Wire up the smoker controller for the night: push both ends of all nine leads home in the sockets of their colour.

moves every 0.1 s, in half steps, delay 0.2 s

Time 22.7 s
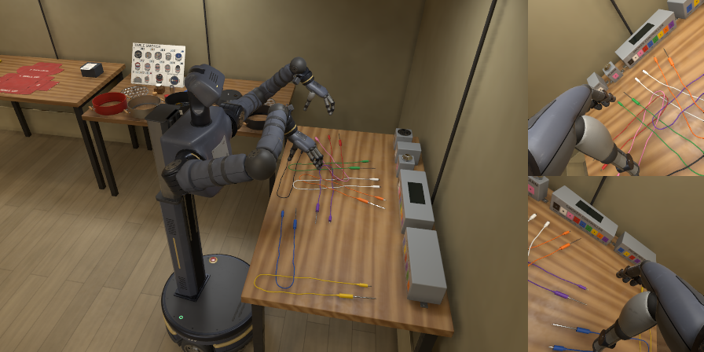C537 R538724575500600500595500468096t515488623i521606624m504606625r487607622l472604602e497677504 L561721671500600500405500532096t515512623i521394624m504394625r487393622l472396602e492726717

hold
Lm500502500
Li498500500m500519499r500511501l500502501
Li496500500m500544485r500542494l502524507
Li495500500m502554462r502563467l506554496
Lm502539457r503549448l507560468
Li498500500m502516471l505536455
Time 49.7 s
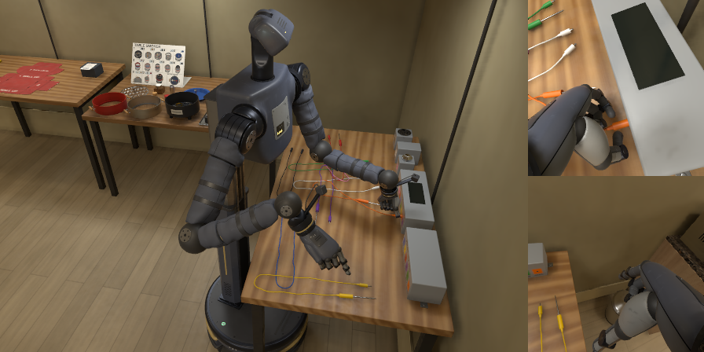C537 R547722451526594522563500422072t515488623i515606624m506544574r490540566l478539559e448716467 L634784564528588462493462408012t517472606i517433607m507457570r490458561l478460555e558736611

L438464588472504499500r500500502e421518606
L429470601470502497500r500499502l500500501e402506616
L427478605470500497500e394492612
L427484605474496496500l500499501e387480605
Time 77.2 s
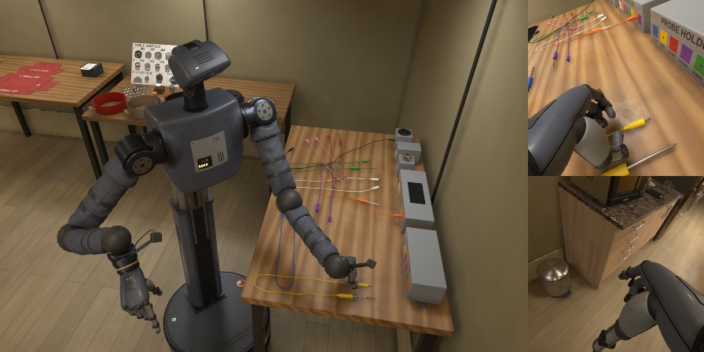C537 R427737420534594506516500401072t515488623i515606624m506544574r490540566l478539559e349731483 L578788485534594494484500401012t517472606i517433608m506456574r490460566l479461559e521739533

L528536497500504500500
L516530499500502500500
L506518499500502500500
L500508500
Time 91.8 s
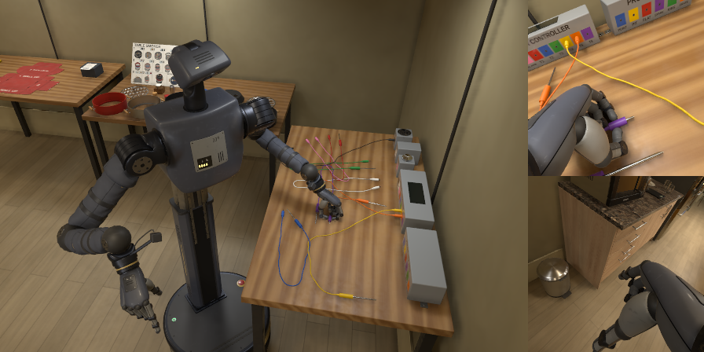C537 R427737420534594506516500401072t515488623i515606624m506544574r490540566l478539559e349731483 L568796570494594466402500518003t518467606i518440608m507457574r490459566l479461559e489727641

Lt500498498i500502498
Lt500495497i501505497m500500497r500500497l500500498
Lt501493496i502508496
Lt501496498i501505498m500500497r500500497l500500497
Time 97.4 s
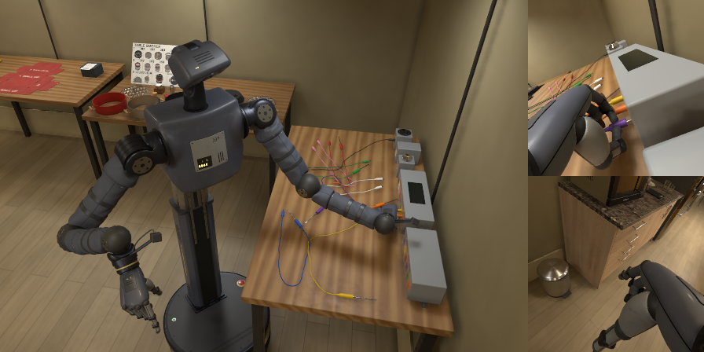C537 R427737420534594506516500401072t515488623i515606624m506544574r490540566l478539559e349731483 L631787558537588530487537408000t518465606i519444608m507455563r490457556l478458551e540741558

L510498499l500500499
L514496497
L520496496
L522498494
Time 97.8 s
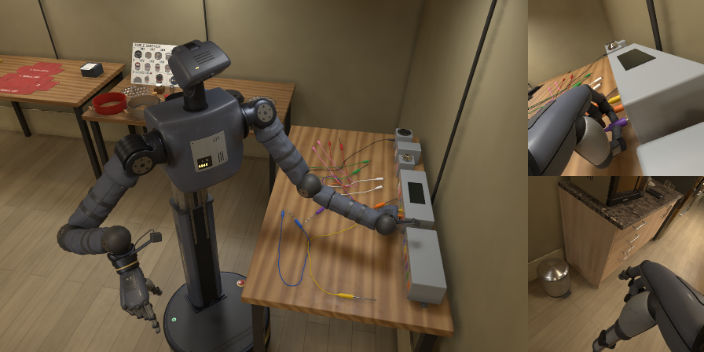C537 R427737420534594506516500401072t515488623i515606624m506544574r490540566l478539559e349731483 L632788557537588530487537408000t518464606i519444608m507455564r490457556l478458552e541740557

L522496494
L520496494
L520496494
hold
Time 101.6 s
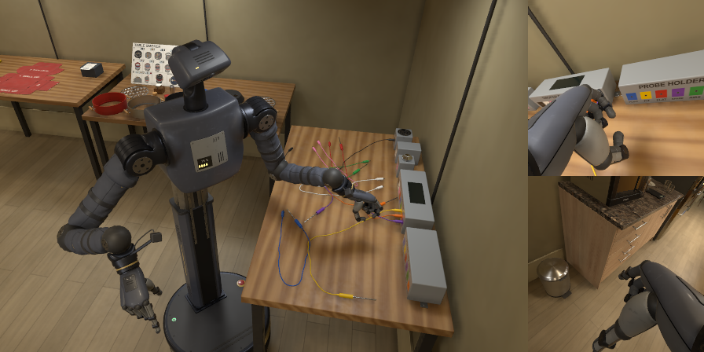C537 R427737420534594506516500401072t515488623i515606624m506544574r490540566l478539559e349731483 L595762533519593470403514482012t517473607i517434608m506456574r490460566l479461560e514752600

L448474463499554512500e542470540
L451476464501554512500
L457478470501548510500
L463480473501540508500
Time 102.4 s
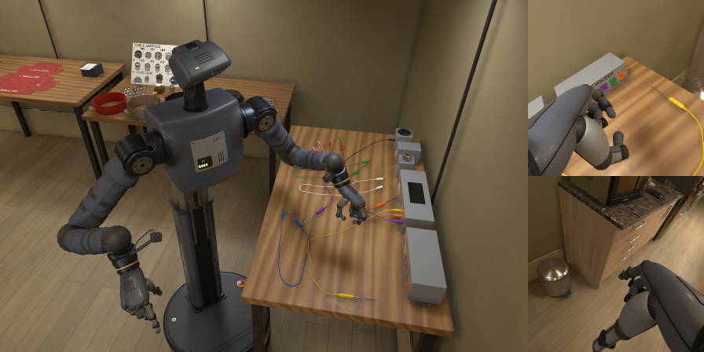C537 R427737420534594506516500401072t515488623i515606624m506544574r490540566l478539559e349731483 L573752519484594470413501549012t517473607i517434608m506456574r490460566l479461560e528742613

L500500500498500500500
hold
hold
hold
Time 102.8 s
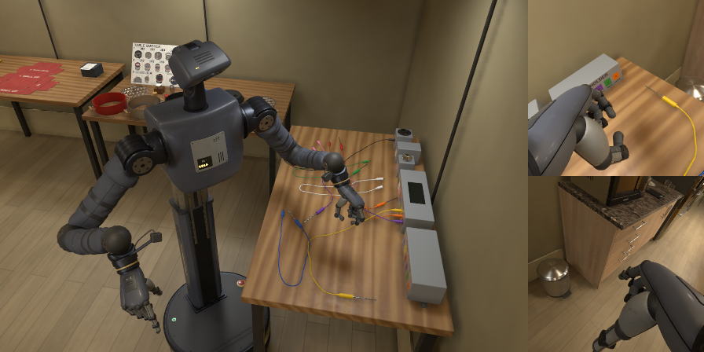C537 R427737420534594506516500401072t515488623i515606624m506544574r490540566l478539559e349731483 L572752519482594471414500551012t517473607i517434608m506456574r490460566l479461560e530741612

B500500502
B500500507
B500500513
B500500519
L502500502 B500500524
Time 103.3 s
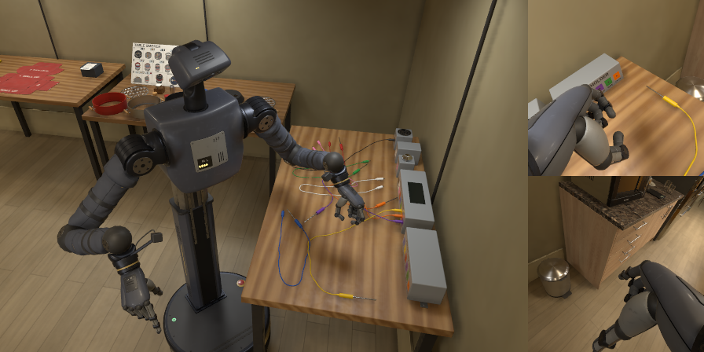C537 R428737420534594506517500401072t515488623i515606624m506544574r490540566l478539559e350731482 L573752520483594471414500550012t517473607i517434608m506456574r490460566l479461560e530741613

R502500500 B500500529
L500500502 B500500533
B500500538
B500500543
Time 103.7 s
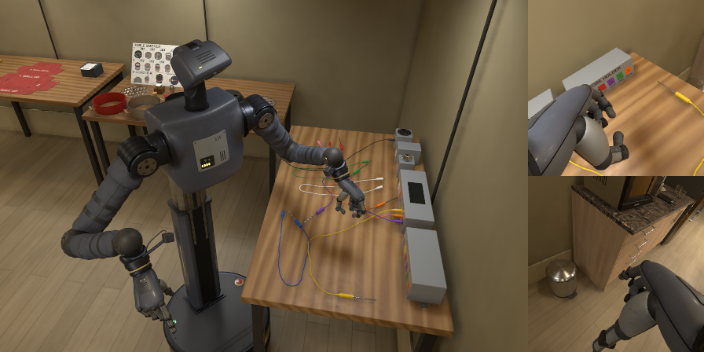C537 R439737420533594508524500403072t515488623i515606624m506544574r490540566l478539559e356731476 L575752529485594469410500544012t517473607i517434608m506456574r490460566l479461560e526741619

R502500502 B500500548
L500500502 B500500551
B500500555
B500500559
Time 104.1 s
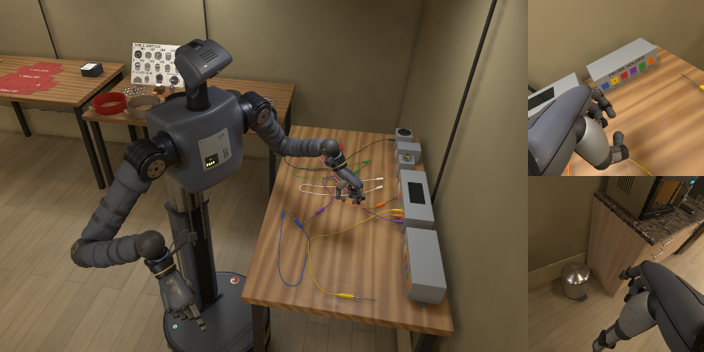C537 R457737421532594513536500407072t515488623i515606624m506544574r490540566l478539559e368731466 L578752548489594468405500532012t517473607i517434608m506456574r490460566l479461560e517741630

B500500564
B500500567
L500500502 B500500570
B500500572
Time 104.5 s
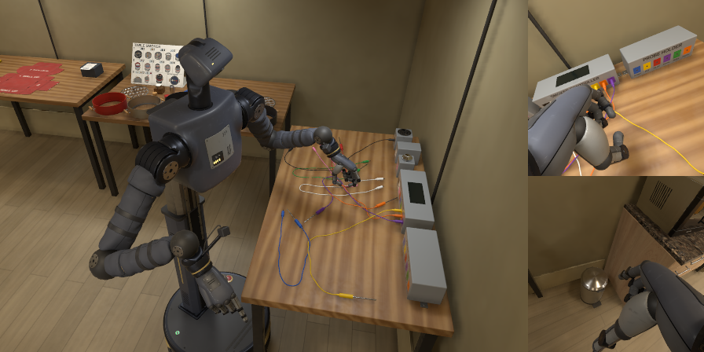C537 R482737427529594518553500415072t515488623i515606624m506544574r490540566l478539559e386731455 L578752574495594466401500514012t517473607i517434608m506456574r490460566l479461560e503741644

B500500575
B500500577
B500500579
B500500581
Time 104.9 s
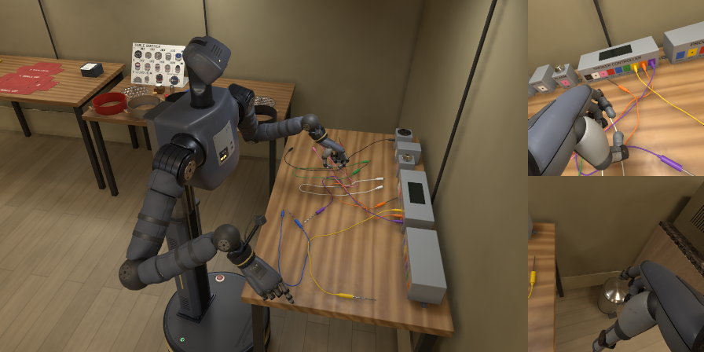C537 R511737440524594524570500429072t515488623i515606624m506544574r490540566l478539559e411731446 L572752605503594466400500492012t517473607i517434608m506456574r490460566l479461560e483741656

B500500583
R500498502 B500500584
B500500584
R500500500 B500500585
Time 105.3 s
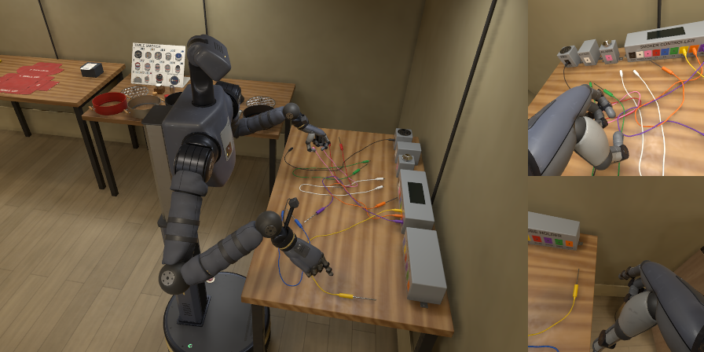C537 R539737462517594529586500449072t515488623i515606624m506544574r490540566l478539559e440731443 L557752636511594467405500467012t517473607i517434608m506456574r490460566l479461560e458741664

B500500585
B500500584
B500500583
B500500583
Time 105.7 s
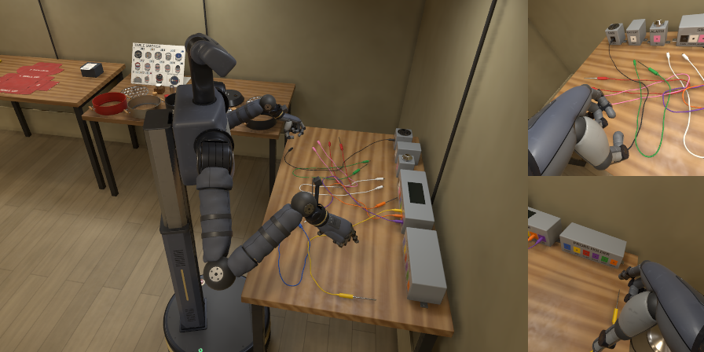C537 R561737492509594533596500473072t515488623i515606624m506544574r490540566l478539559e471731447 L533752665519594471417500444012t517473607i517434608m506456574r490460566l479461560e430741666

B500500582
B500500580
B500500578
B500500576
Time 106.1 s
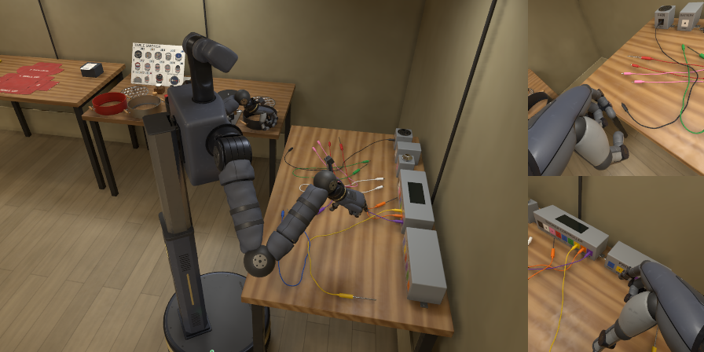C537 R574737525500594534600500498072t515488623i515606624m506544574r490540566l478539559e499731459 L503752685526594477434500425012t517473607i517434608m506456574r490460566l479461560e404741660

B500500573
B500500570
B500500567
B500500564
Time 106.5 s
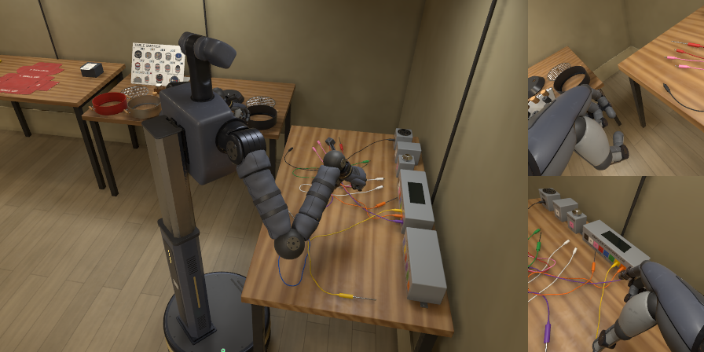C537 R579737558492594533598500522072t515488623i515606624m506544574r490540566l478539559e521731476 L472752697530594484454500411012t517473607i517434608m506456574r490460566l479461560e381741649

B500500560
B500500556
R500500498 B500500552
B500500547
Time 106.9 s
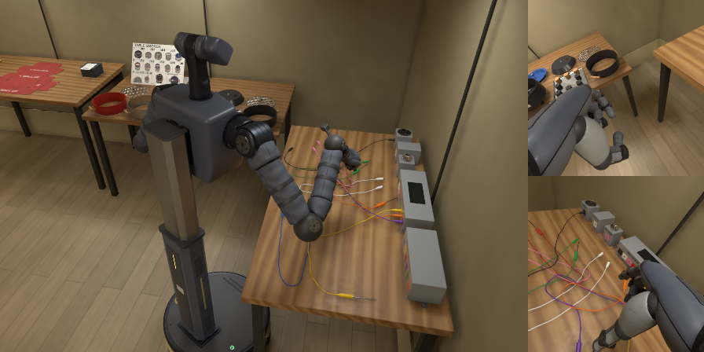C537 R577737586486594531591500541072t515488623i515606624m506544574r490540566l478539559e536731495 L444752701533594490472500404012t517473607i517434608m506456574r490460566l479461560e365741636

L502500500 B500500543
B500500539
B500500534
B500500529
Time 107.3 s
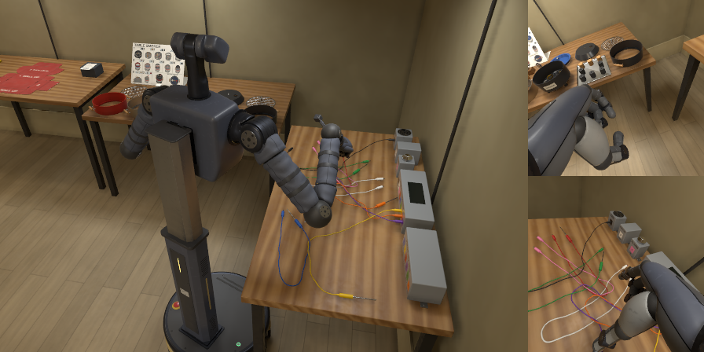C537 R571737606482594529584500554072t515488623i515606624m506544574r490540566l478539559e545731510 L423752701534594495487500401012t517473607i517434608m506456574r490460566l479461560e354741625

R502500498 B500500524
B500500518
L502498500 B500500513
B500500508
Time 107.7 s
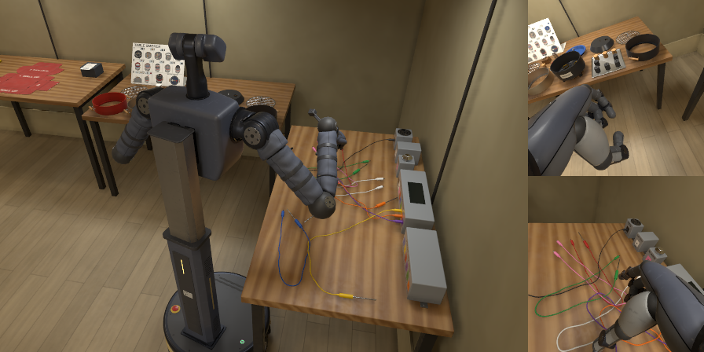C537 R566737619479594527579500561072t515488623i515606624m506544574r490540566l478539559e549731520 L410752699534594498496500400012t517473607i517434608m506456574r490460566l479461560e349741617

hold
hold
L500500500
hold
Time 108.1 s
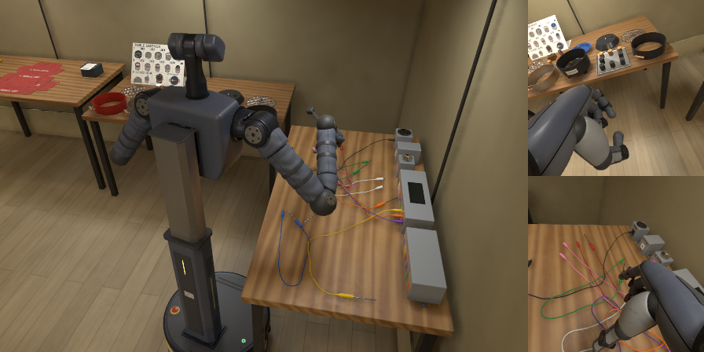C537 R565737622478594526577500563072t515488623i515606624m506544574r490540566l478539559e550731523 L407752698534594499499500400012t517473607i517434608m506456574r490460566l479461560e347741614

hold
R509508493500508500500t500508502i500492502
R523520486500516500500t500512502i500489502
R534530479500528500500t500511501i500487501
R542536474500538500500t500509498i500489494
R549544469500546500500t500509493i500490489
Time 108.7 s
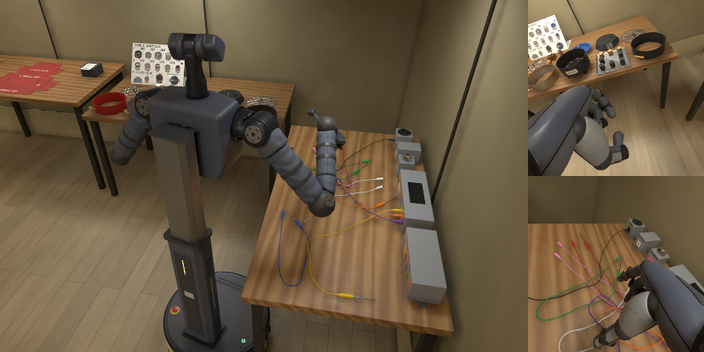C537 R567739620480594527581500559061t515495625i515598626m506544574r490540566l478539559e548732521 L407752698534594499499500400012t517473607i517434608m506456574r490460566l479461560e347741614

R557550467500550500500t500511487i501489483
R559552464500552498500t501511485i501490488
R561550464500554498500t501511489i501490494
R561550466498554500500t501512494i501490499
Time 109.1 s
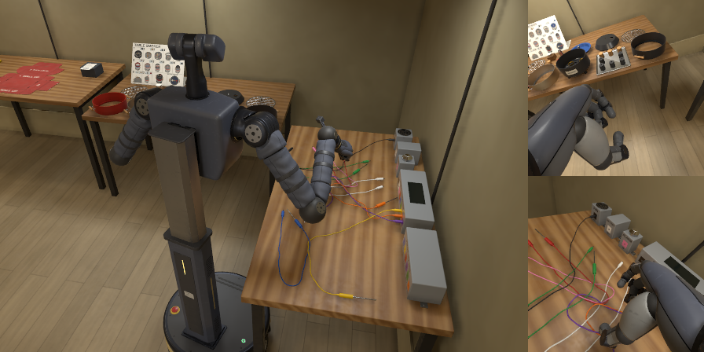C537 R579749614489594533596501529038t516509618i516581614m506544574r490540566l478539559e540737520 L407752698534594499499500400012t517473607i517434608m506456574r490460566l479461560e347741614

R559552466498554500500i501495500e480522526
R559552466500554498500t500503499i500495500e482520528
R559552466500554498500i500497500e485522536
R559552466500554500500e488520543
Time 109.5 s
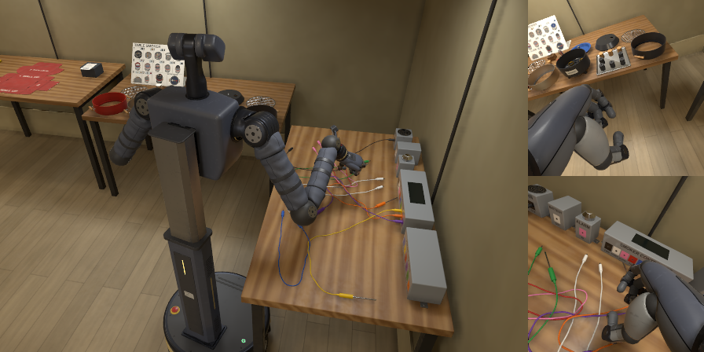C537 R593760606503594534599501488018t517523607i517569608m506544574r490540566l478539559e533743524 L407752698534594499499500400012t517473607i517434608m506456574r490460566l479461560e347741614

R557554469500554500500t500503500e492518549
R556556471498554498500t501504500e497514555
R554558473498552498500t500501499i500497499e503510558
R544554476500546500500t500505498i501493497m500500498r500501498l501501498e505506554
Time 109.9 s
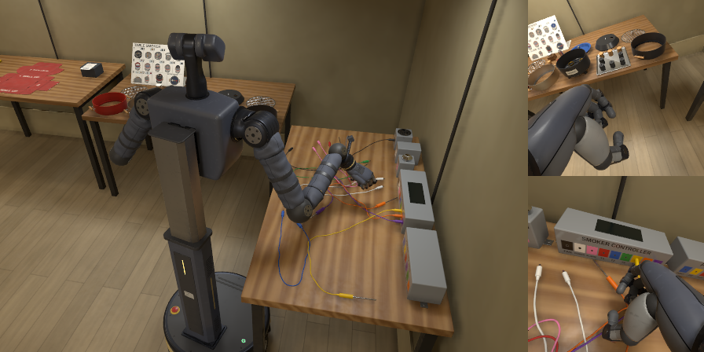C537 R606772598517594530586501449016t517524606i517567608m506543574r490540566l478539559e531748533 L407752698534594499499500400012t517473607i517434608m506456574r490460566l479461560e347741614

R534548481500540500500t500501500i500498499m500501500r500501500l501500500e506504548
R521540488500528500500i500502501m500500501r500500501
R512532495500518500500l500500501
R504518498500510500500
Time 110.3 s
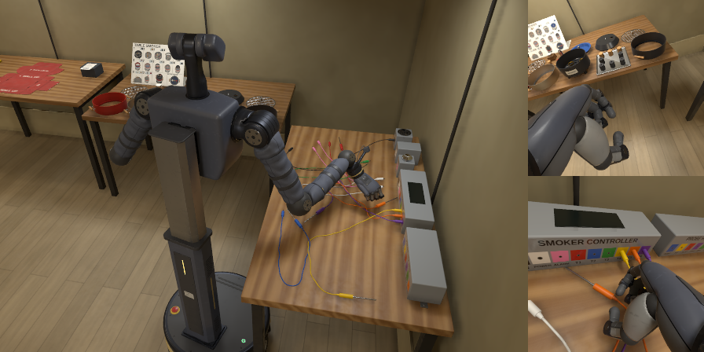C537 R617784592526594522562500422009t517529605i518562606m506544573r490541565l479539558e532749544 L407752698534594499499500400012t517473607i517434608m506456574r490460566l479461560e347741614

hold
hold
hold
R514504497500502498500
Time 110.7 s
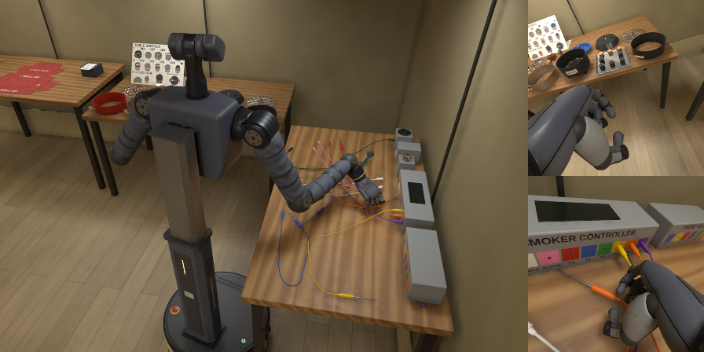C537 R618788592528594519555501417012t517527606i518565608m506543574r490540566l479539559e532750548 L407752698534594499499500400012t517473607i517434608m506456574r490460566l479461560e347741614

R528510495498504498500
R532524495498506500500
R528534495500506500500
R516530497
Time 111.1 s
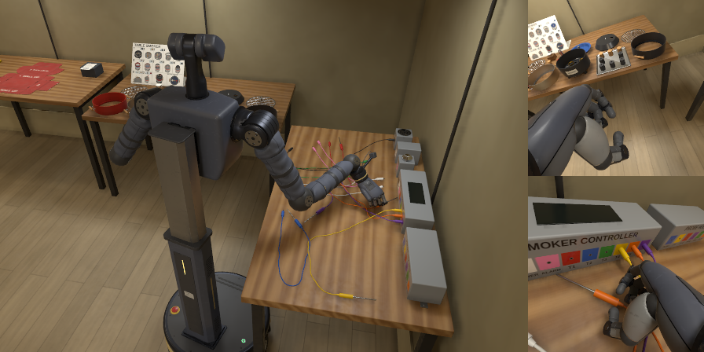C537 R622790591529594518554499416012t517527606i518565608m506543574r490540566l479539559e533749549 L407752698534594499499500400012t517473607i517434608m506456574r490460566l479461560e347741614

R506518499
R500508500500502500500
hold
R500502500500500500500
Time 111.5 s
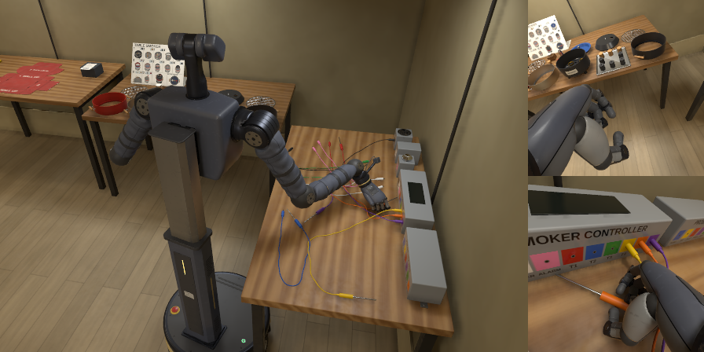C537 R625796590530594517552500414012t517527606i518565608m506543574r490540566l479539559e535748552 L407752698534594499499500400012t517473607i517434608m506456574r490460566l479461560e347741614

hold
Rt500504500i500496500
Rt500505500i500495500
Ri500495500
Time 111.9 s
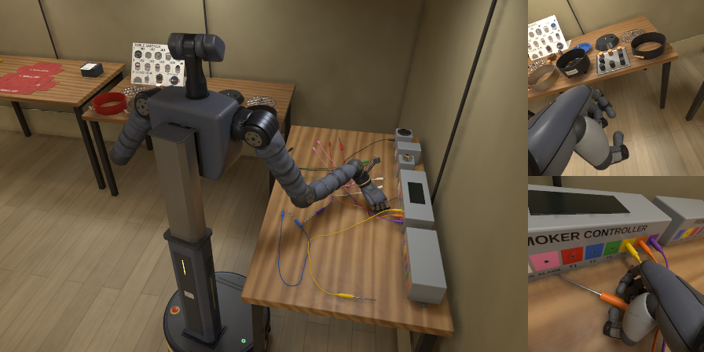C537 R625796590530594517551500414012t517527606i518565608m506543574r490540566l479539559e535748552 L407752698534594499499500400012t517473607i517434608m506456574r490460566l479461560e347741614

Ri501495500
Rt501500500i501495500
Rt501497500i501495500
Rt500500499i500499499
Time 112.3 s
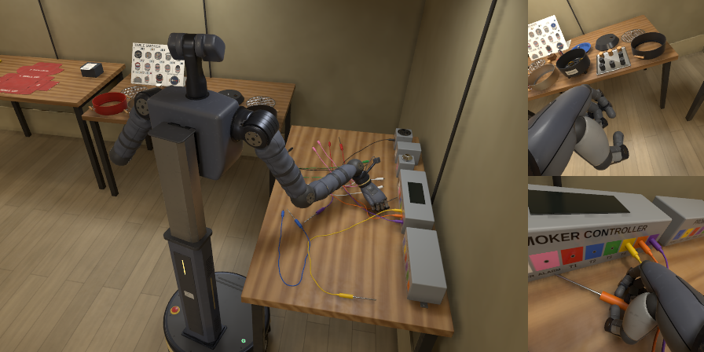C537 R625796590530594517551500414004t517532606i518559608m506543574r490540566l479539559e535748552 L407752698534594499499500400012t517473607i517434608m506456574r490460566l479461560e347741614

R500500500t500505498i500497497m500500499r500500498l500500499
Rt501509497i501495496m500500497r500500497l500500497
Rt501509496i501493496r500500497l501500497
Rt500507497i501493497m500500497r500500497
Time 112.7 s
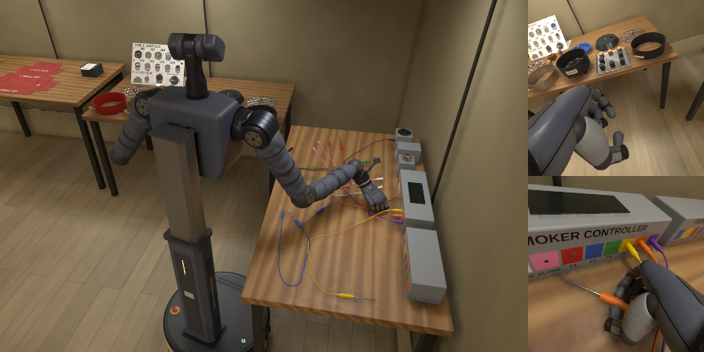C537 R625796590530594517551500414003t518532606i519557607m506543573r490540565l479539559e535748552 L407752698534594499499500400012t517473607i517434608m506456574r490460566l479461560e347741614

Rt500503499i501496499m500500497r500500497l501501498
Rt500502499m500500497r500500497l500500498
Rm500500497r500500497l500500498
Rm500500497r500500497l500500498
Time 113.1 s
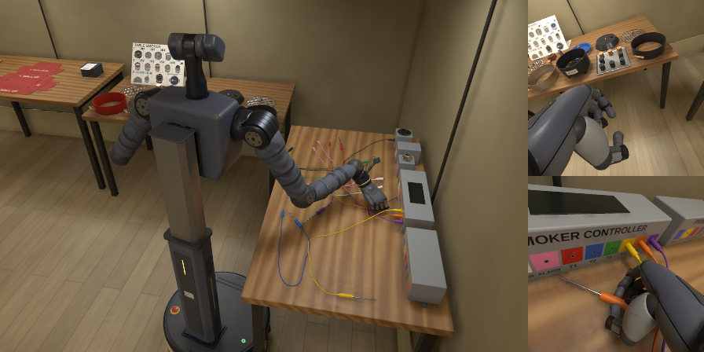C537 R625796590530594517551500414002t518534606i519557608m506543569r490540561l479540555e535748552 L407752698534594499499500400012t517473607i517434608m506456574r490460566l479461560e347741614

R500500500m500500497r500501498l500501498
R500494498
R498482498
R489462491504500502500m500501499r499501499l500501499
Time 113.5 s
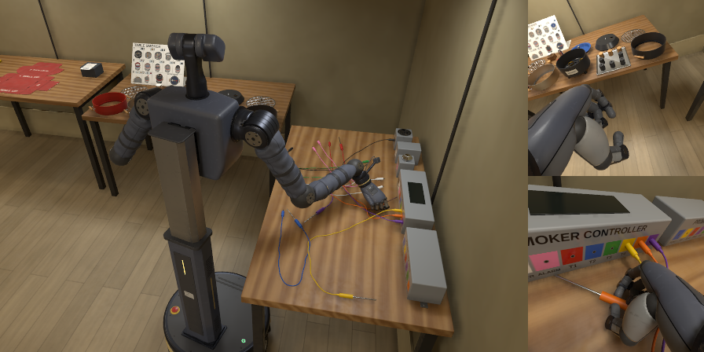C537 R625796590530594517551500414002t518534606i519557608m506544565r491541558l479540553e535748552 L407752698534594499499500400012t517473607i517434608m506456574r490460566l479461560e347741614

R480444482509498505500
R467424465513498507500e487504449
R453412450515498509500t500503498i500495497r500501499e480504436
R442412437517498510500t500504498i501494497m500500499e470504436
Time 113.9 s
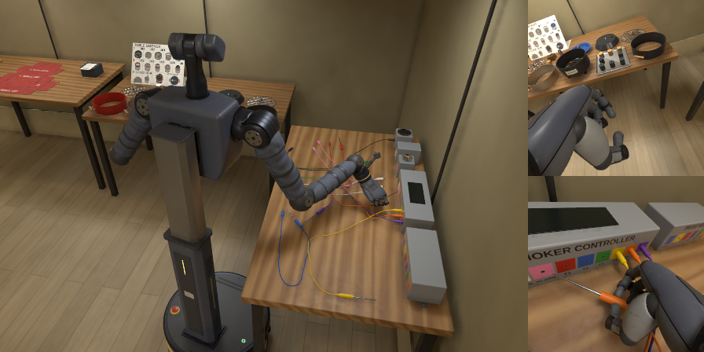C537 R622786588527594522552505415002t518534606i519557608m506544564r490542557l478541552e534749548 L407752698534594499499500400012t517473607i517434608m506456574r490460566l479461560e347741614

R437418429519500512500t500505497i501493496r500501499e464504439
R434428420517502510500t500506497i501492496
R434436412515504509500t500507496l500500499
R437448403515506509500i502491495m500501499
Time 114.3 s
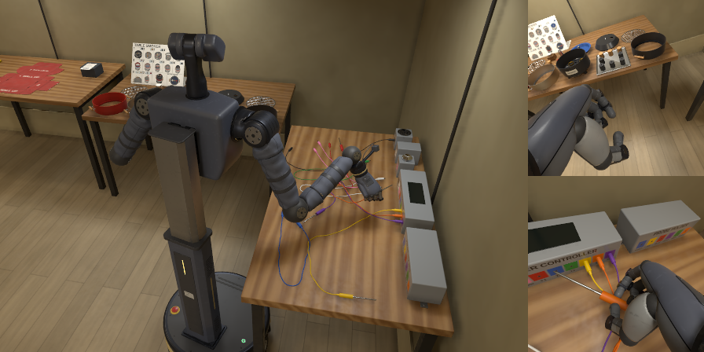C537 R608767574521592535551520417002t518534606i518557608m506544563r490542557l478541552e527750535 L407752698534594499499500400012t517473607i517434608m506456574r490460566l479461560e347741614

R440460397513510509500e443500451
R442474389511514507500e437498454
R445484385511516505500e432498460
R451496384509520505500e429486444
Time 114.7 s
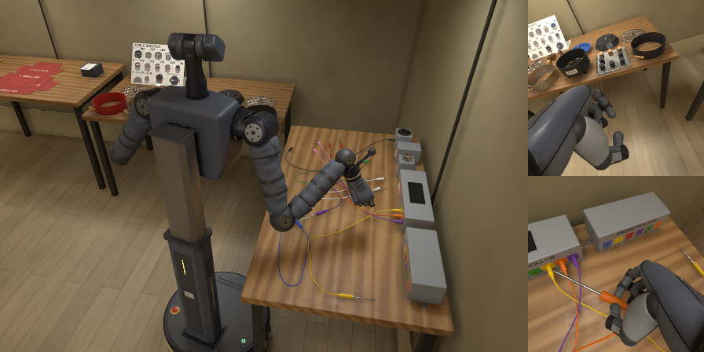C537 R594756553518588543545531416002t518534606i519557608m506545562r490543556l478541551e515750524 L407752698534594499499500400012t517473607i517434608m506456574r490460566l479461560e347741614

R457508381506524503500e426460412
R463522381504528504500e420442399
R471532382502530502500t500505497i501493496r500501499e424444421
R481546385500532502500t500503499i500495498l500501500e439470466
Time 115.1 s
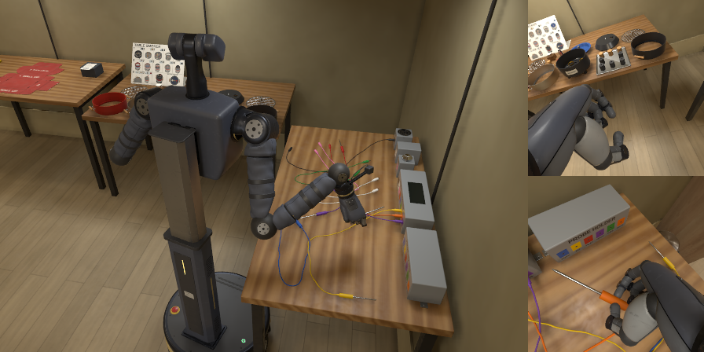C537 R584756527523586545530538412002t518534606i519557608m506545562r490543556l478541551e499746510 L407752698534594499499500400012t517473607i517434608m506456574r490460566l479461560e347741614

R488558393500536502500t500502499i500496498m500500501e458494500
R499570400498538502500r500500501l501500501e477506512
R508578409496538502500t500504498i501494497e497512516
R513574426496534502500t499505497i501494496
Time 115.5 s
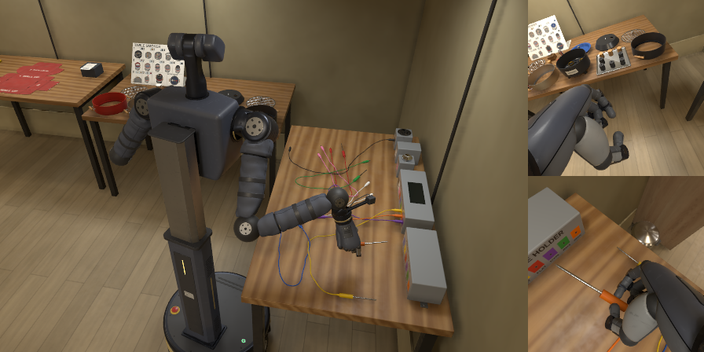C537 R580767502533586539506539408003t518534607i518557608m506545563r490543556l478542551e486739500 L407752698534594499499500400012t517473607i517434608m506456574r490460566l479461560e347741614

R517562446498528502500t500506497i502493496r500500499
R519546466498518502500t500507496i502492495m500500499l500500499
R518532482498510502500i502491495
R511516493498506500500t500506497i501493496
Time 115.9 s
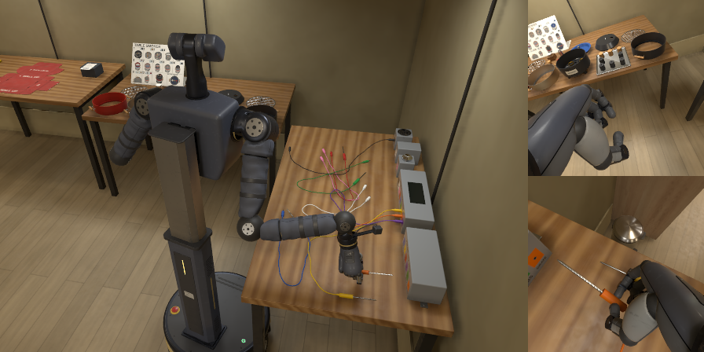C537 R583783486539587530483538409003t518534607i519557608m506545563r490543556l479542551e488741504 L407752698534594499499500400012t517473607i517434608m506456574r490460566l479461560e347741614

Rt499503498i500495498
R498500498t499502498i499496498m500500501l500500501
Rr500500501
Ri501496497m500499501
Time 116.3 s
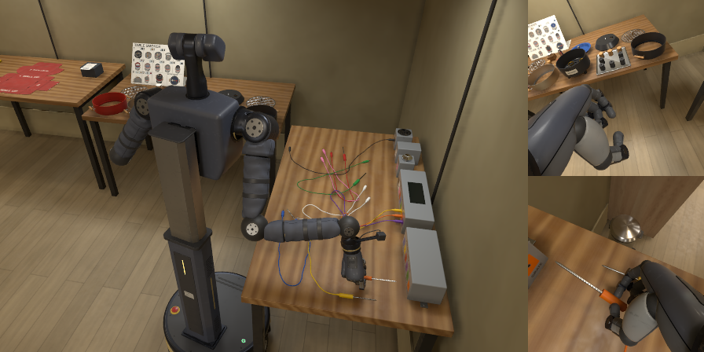C537 R585786485540587528480538410003t518534606i519557608m506545562r490543556l478542551e491743505 L407752698534594499499500400012t517473607i517434608m506456574r490460566l479461560e347741614

R502500500m500499501
R506502499500494504500
R514502497503488510500
R524504494503482516500
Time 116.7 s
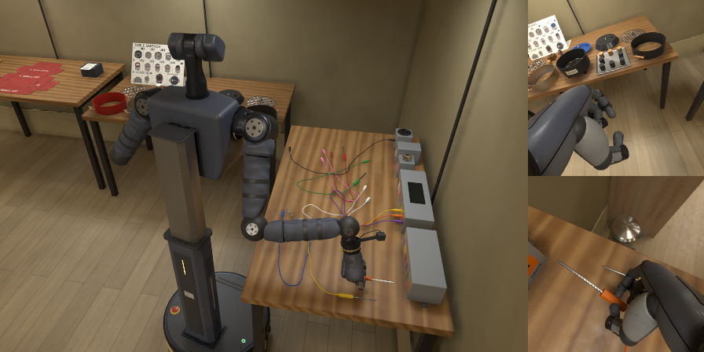C537 R585786485539588528480538409002t518534606i518557608m506544564r490543557l478542551e491743505 L407752698534594499499500400012t517473607i517434608m506456574r490460566l479461560e347741614

R529504491504478520500
R530504493504480518500
R528502493501486514500
R522500496501492506500
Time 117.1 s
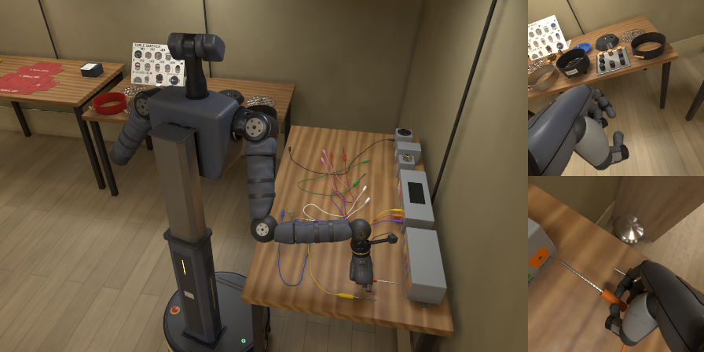C537 R590787483524591535489538408002t518534606i519557608m506544564r490543557l478542551e499739500 L407752698534594499499500400012t517473607i517434608m506456574r490460566l479461560e347741614

R516498497
R510498497
R508498497
R508500497r500499500
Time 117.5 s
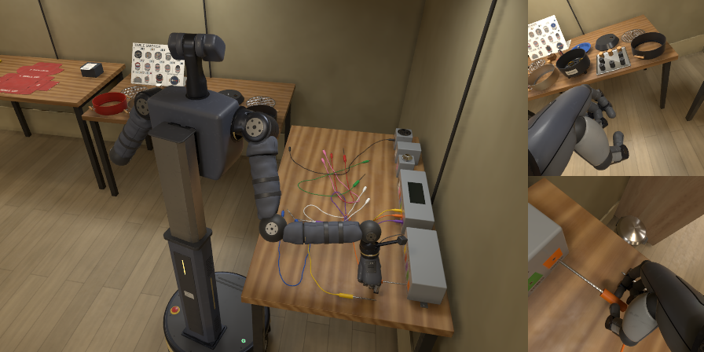C537 R594787483518591536492538408002t518534606i519557608m506544564r490543557l478542551e506737498 L407752698534594499499500400012t517473607i517434608m506456574r490460566l479461560e347741614

R508500499
R508500499
R508498499
R510498497t500503498i501494497r499501500
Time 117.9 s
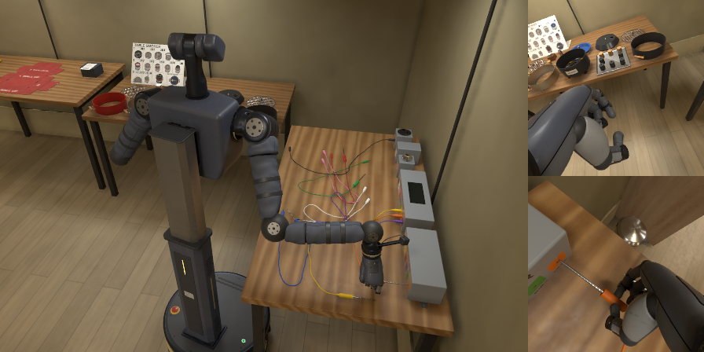C537 R596787482518591536491538408002t517534606i518557608m506544564r490542557l478542551e508737498 L407752698534594499499500400012t517473607i517434608m506456574r490460566l479461560e347741614

R510500497t500504498i501493497m500501499r499501499
R508500499t501505497i502492496
Rt501506496r500500499
Rt501507496i501491495
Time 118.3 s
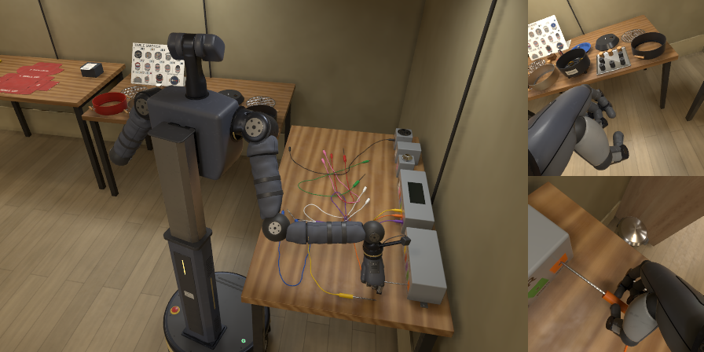C537 R596787482518591536491538408003t516534607i518557608m506545563r490543557l478542551e509737499 L407752698534594499499500400012t517473607i517434608m506456574r490460566l479461560e347741614

Ri501491495l500500499
R506500499
hold
R504500500t502509495i502490494l501500500
